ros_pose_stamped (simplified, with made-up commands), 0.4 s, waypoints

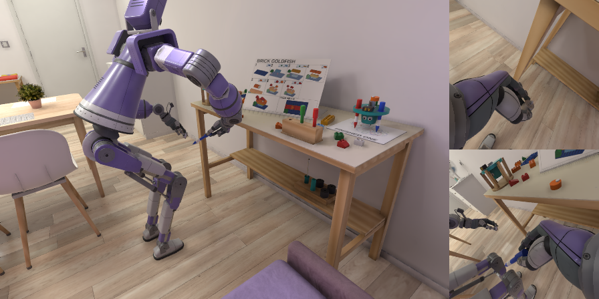R 268 -242 729, -54 63 -56, 84 44 -33, 11, tips 15 34 124, 23 60 125, 6 59 125, -10 43 56. L 305 127 603, 17 -74 -65, -61 -59 52, 17, tips 15 -28 124, 24 -60 126, 6 -60 124, -10 -43 56. Base. Camera -316 -1212 1168, 51 75 -43, 81 -59 -6
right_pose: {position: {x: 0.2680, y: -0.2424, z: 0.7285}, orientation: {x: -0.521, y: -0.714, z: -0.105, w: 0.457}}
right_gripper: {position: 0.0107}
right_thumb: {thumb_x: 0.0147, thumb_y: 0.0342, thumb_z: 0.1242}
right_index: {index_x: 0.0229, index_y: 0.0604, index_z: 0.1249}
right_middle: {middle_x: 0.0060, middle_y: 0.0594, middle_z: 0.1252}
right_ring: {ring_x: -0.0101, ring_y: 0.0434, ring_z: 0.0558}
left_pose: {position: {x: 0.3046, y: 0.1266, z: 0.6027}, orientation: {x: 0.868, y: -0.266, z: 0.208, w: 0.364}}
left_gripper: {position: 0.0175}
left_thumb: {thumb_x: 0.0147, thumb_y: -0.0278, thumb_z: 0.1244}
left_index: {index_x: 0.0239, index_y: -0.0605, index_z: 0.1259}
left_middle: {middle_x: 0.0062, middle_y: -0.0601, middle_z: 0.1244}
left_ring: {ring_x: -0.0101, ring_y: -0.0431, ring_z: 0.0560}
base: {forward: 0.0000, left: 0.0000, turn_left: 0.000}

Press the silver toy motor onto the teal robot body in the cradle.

right_pose: {position: {x: 0.2679, y: -0.2424, z: 0.7287}, orientation: {x: -0.521, y: -0.715, z: -0.110, w: 0.453}}
right_gripper: {position: 0.0000}
right_thumb: {thumb_x: 0.0153, thumb_y: 0.0493, thumb_z: 0.1192}
right_index: {index_x: 0.0214, index_y: 0.0514, index_z: 0.1219}
right_middle: {middle_x: 0.0056, middle_y: 0.0518, middle_z: 0.1212}
right_ring: {ring_x: -0.0101, ring_y: 0.0431, ring_z: 0.0559}
left_pose: {position: {x: 0.3120, y: 0.0478, z: 0.6586}, orientation: {x: 0.785, y: -0.316, z: 0.270, w: 0.460}}
left_gripper: {position: 0.0028}
left_thumb: {thumb_x: 0.0167, thumb_y: -0.0460, thumb_z: 0.1193}
left_index: {index_x: 0.0218, index_y: -0.0503, index_z: 0.1217}
left_middle: {middle_x: 0.0065, middle_y: -0.0538, middle_z: 0.1211}
left_ring: {ring_x: -0.0101, ring_y: -0.0433, ring_z: 0.0561}
base: {forward: -0.0001, left: 0.0001, turn_left: 0.000}
